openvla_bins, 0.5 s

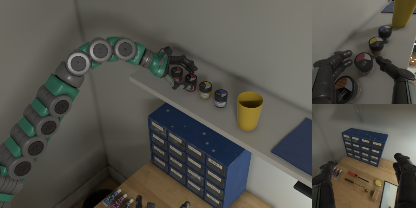R 19 298 1211, 31 -34 89, 95 12 -29, 126, tips 0 -75 146, 12 74 147, -12 74 147. L 112 -88 1344, 89 37 26, -18 82 -54, 51, tips 0 35 146, 12 -33 147, -12 -33 147. Camera 2204, -5 -74 -67

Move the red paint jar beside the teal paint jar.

128 128 128 128 128 128 255 128 128 128 128 128 128 128 128 128 128 128 128 128 128 128 65 128 120 128 128 136 128 128 136 128
